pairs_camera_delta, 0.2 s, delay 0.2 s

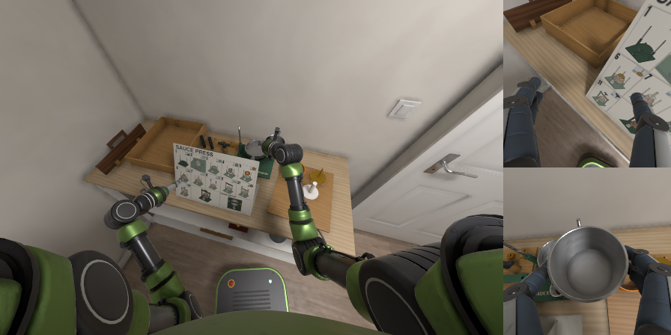R 111 -110 822, 21 -21 95, 96 22 -16, 93, tips 0 -55 145, 12 55 147, -12 56 147. L -392 86 736, -29 -16 94, 92 -31 23, 126, tips 0 75 145, 12 -74 147, -12 -74 147. Base. Head -3 54. Camera 835, 0 -59 -81

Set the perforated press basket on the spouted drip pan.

R: position x=-80 y=-48 z=+65 rotation rx=-0.2 ry=-8.9 rz=-11.5 grip=-15 thumb thumb_x=+0 thumb_y=+19 thumb_z=+0 index index_x=+0 index_y=-16 index_z=+1 middle middle_x=+0 middle_y=-17 middle_z=+1 | L: position x=+0 y=+0 z=+0 | base forward=+0 left=+0 turn_left=+0.0
